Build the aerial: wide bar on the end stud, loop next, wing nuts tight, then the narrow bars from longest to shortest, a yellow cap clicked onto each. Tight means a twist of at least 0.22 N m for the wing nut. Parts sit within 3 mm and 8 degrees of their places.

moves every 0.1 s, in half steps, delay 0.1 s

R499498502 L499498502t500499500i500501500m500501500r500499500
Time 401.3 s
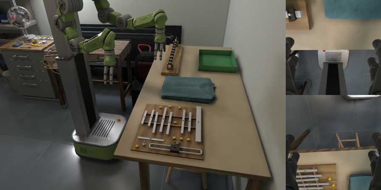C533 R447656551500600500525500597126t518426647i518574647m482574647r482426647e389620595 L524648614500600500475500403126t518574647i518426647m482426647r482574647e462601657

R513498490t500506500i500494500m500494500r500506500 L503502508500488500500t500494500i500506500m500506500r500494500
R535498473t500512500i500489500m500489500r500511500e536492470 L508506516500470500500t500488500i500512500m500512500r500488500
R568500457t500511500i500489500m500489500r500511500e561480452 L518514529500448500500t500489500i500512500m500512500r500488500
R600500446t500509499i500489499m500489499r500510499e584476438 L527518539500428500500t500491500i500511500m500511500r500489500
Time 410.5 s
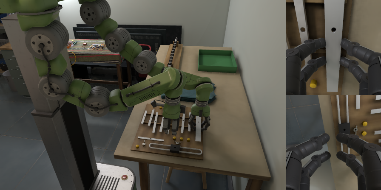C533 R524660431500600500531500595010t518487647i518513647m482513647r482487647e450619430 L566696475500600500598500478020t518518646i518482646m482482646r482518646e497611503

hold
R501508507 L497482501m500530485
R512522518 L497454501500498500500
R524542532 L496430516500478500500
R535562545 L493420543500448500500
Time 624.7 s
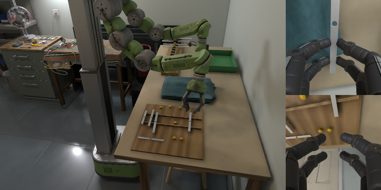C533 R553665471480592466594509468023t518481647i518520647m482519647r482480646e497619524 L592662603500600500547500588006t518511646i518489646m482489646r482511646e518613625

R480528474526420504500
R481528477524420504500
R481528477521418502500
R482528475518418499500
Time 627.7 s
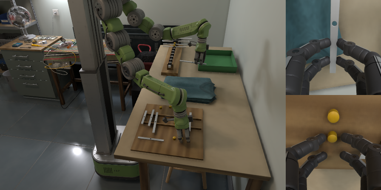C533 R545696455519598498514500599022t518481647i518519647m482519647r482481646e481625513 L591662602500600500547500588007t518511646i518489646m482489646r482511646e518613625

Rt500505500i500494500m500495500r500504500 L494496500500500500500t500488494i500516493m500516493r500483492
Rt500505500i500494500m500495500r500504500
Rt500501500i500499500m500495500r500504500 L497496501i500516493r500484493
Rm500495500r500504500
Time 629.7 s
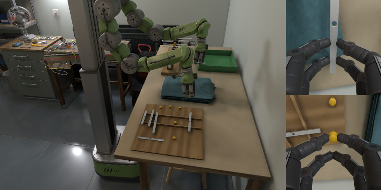C533 R562672521517598493535501594011t518487646i518513646m482504646r482493646e477629540 L590662602500600500547500588007t518511646i518488646m482488646r482511646e517613625

R528468624502512501500
R528470620500510500500
R529472614501510498500
R523476592503508499500
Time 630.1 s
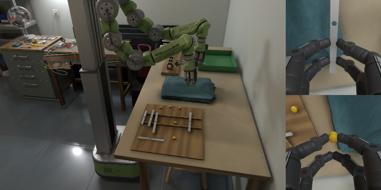C533 R568666546517598491543501590011t518487646i518513646m482504646r482493646e484627547 L590662602500600500547500588007t518511646i518488646m482488646r482511646e517613625

R512482564502506501500
R504490532
R500496511
hold
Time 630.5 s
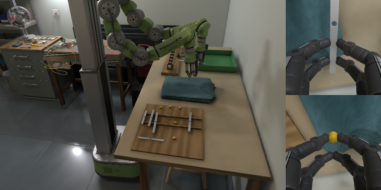C533 R572662560516598490547501588011t518487646i518513646m482504646r482493646e489624552 L590662602500600500547500588007t518511646i518488646m482488646r482511646e517613625

hold
hold
hold
R498500499
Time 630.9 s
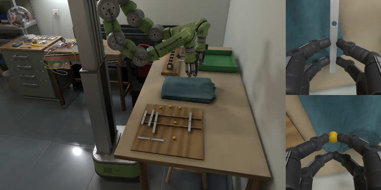C533 R572662560516598491547500588011t518487646i518513646m482504646r482493646e489624552 L590662602500600500547500588007t518511646i518488646m482488646r482511646e517613625

R499500497 L498498499
hold
hold
hold
B499502502
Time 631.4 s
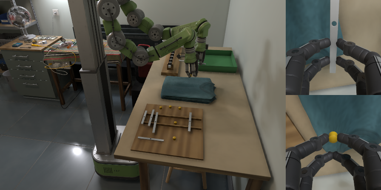C533 R572663560516598491547500588011t518487646i518513646m482504646r482493646e489624552 L590662602500600500547500588007t518511646i518488646m482488646r482511646e518613625

B498510507
B496522514
B493534521
R498496514 B491544528
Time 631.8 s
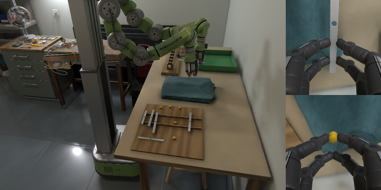C533 R572663565517598492545499589011t518487646i518513646m482504646r482493646e489624557 L590662607500600501545499589007t518511646i518488646m482488646r482511646e517613630

B489552534
B487558538
B486561540
L495496496 B486562540
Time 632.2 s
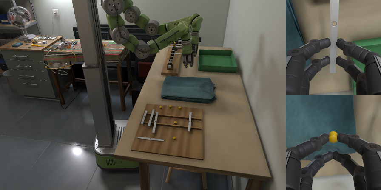C533 R572663600517598493537500593011t518487646i518513646m482504646r482493646e490624582 L585662644500600500537500593007t518511646i518488646m482488646r482511646e510613658

B487560539
Ri500485495 Lt500489495 B487556537
B489550533
B491543528
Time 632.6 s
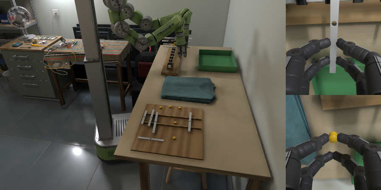C533 R568663636518598494527500596011t518487646i518513646m482504646r482493646e488624613 L577662681500600500527500596007t518511646i518488646m482488646r482511646e499613691

B493534522
B495522515
R501500492503500499500 B498510507
hold
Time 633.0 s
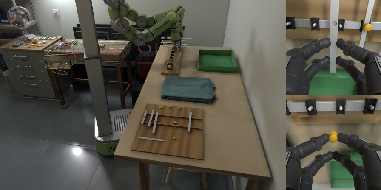C533 R562662665518598495520501598011t518487646i518514647m482504646r482493646e485624632 L567662710500600500519500598007t518511646i518489646m482488646r482511646e491613710

hold
hold
hold
hold
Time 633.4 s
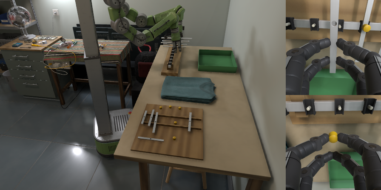C533 R562663664519598497520499598011t518487646i518514647m482504646r482493646e485624632 L567662708500600501519500598007t518511646i518489646m482488646r482511646e491613710

R493496506
hold
hold
hold
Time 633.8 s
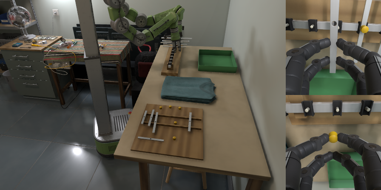C533 R562663665519598497519500598011t518487646i518514647m482504646r482493646e485624632 L567662710500600500519500598007t518511646i518489646m482488646r482511646e491613711

hold
L507520503
L517542507501502503500
L521550507502502505500
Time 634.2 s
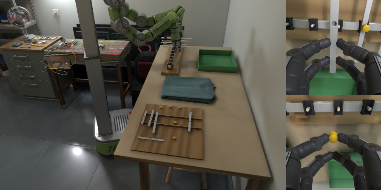C533 R562663664519598497520499598011t518487646i518514647m482504646r482493646e485624632 L568663709500600500519500598007t518511646i518489646m482488646r482511646e491613711

L521544507
L512526503
L502508501
hold
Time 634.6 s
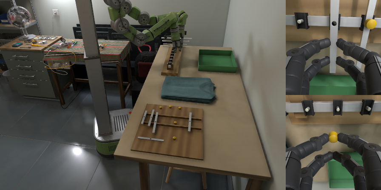C533 R562663665519598497520500598011t518487646i518514647m482504646r482493646e485624632 L572672711496600501520499598007t518511646i518489646m482488646r482511646e496609711

hold
hold
hold
L499510502499502502500
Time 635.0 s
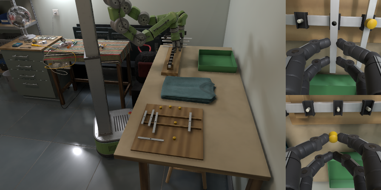C533 R562663665519598497519499598011t518487646i518514647m482504646r482493646e484624632 L572672711497600501520499598007t518511646i518489646m482488646r482511646e496610711

L499520502501502503500
L497522501501500503500
L498520499
L497514501
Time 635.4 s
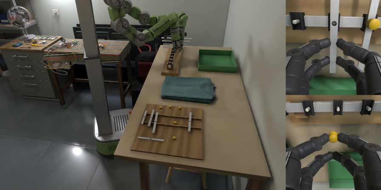C533 R562663665519598497520500598011t518487646i518514647m482504646r482493646e485624632 L572676711496600502521499598007t518511646i518489646m482488646r482511646e497609711

L497508503
hold
hold
hold
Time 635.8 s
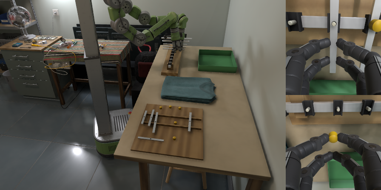C533 R562663665519598497520500598011t518487646i518514647m482504646r482493646e485624632 L572678711495600501521499598007t518511646i518488646m482489646r482511646e497609711

hold
hold
L497498501
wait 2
L497496501t500495498i500508497m500508497r500492497
Lt500501500i500501500m500501500r500499500
L497494501i500499500m500499500r500501500
L497490501t500502500i500499500m500499500r500501500
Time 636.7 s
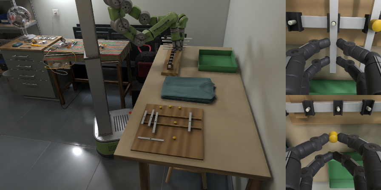C533 R562663665519598497520499598011t518487646i518514647m482504646r482493646e485624632 L572678711496600502521499598008t518511646i518488647m482488646r482512646e497609711

L497472503t500502500i500499500m500498500r500502500
L491452507500504500500t500503500i500498500m500497500r500502500
L465450533498522499500t500502500i500498499r500502499
R497498503 L433462561498542499500r500502499
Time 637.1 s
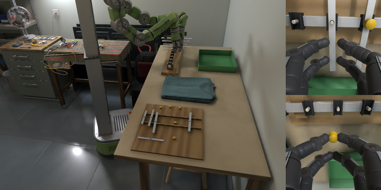C533 R562663665519598497519500598011t518487646i518514647m482504646r482493646e485624632 L572673712496600502522499598013t518514646i518485647m482485647r482514647e496609711

R498500525 L412476581498554499500t500501500m500499500r500502500
R498504551 L408480585498558499500t500501500i500499500
R502508583 L407484589497560501500
R504512606 L409486590497560501500t500501500
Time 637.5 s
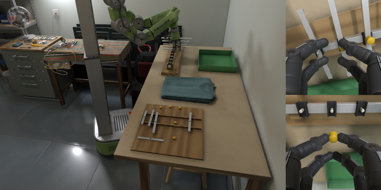C533 R562663669519598497520500598011t518487646i518514647m482504646r482493646e486623634 L557666727499600501553500585016t518516646i518484646m482484647r482516646e482619717

R505512619 L412488587500558500500
R503512623501502498500 L417488580500554500500
R503512618 L433488563500544500500
R503510612 L452490543499530502500
